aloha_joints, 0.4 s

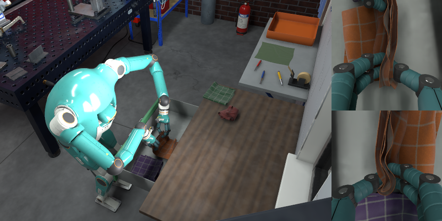R joints 75 19 -79 101 38 -76 93, 361 109 634, 19 24 -95, 97 8 21, 0, tips 0 -7 143, 12 8 145, -12 8 145. L joints 35 74 -48 117 72 -39 30, 368 220 635, 14 -49 -86, -96 14 -24, 0, tips 0 6 143, 12 -8 145, -12 -8 145. Torso joints 396. Base. Camera 958 -872 2078, -32 64 -70, 91 42 -4
[0.612, 1.299, -0.830, 2.040, 1.260, -0.673, 0.525, 0.00, 0.000, 0.006, 0.143, 0.012, -0.008, 0.145, -0.012, -0.008, 0.145, 1.311, 0.339, -1.379, 1.759, 0.659, -1.320, 1.617, 0.00, 0.000, -0.007, 0.143, 0.012, 0.008, 0.145, -0.012, 0.008, 0.145, 0.396, 0.000, 0.000, 0.000]

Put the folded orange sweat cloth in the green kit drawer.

[0.608, 1.288, -0.850, 2.022, 1.298, -0.692, 0.500, 0.00, 0.000, -0.010, 0.133, 0.012, 0.007, 0.138, -0.012, 0.007, 0.138, 1.284, 0.332, -1.379, 1.744, 0.688, -1.305, 1.606, 0.00, 0.000, 0.010, 0.134, 0.012, -0.006, 0.138, -0.012, -0.007, 0.138, 0.396, 0.000, 0.000, 0.000]
